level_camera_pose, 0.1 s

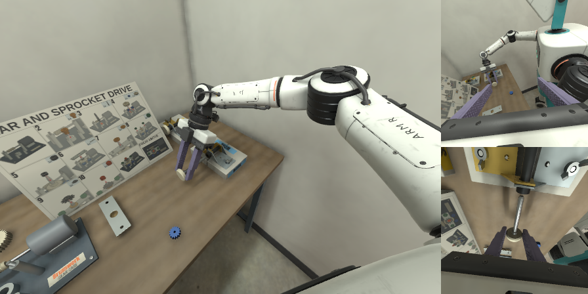R -123 438 342, -33 87 -36, 73 -1 -68, 45. L -313 118 -20, 76 45 46, 51 2 -86, 128. Base. Head -17 43. Camera 1362, 0 69 73, 100 0 0
R469610335467587464573499432045 L422529245576545546551502414128 B500500500 E500500

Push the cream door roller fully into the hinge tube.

R470610336467587464573500432035
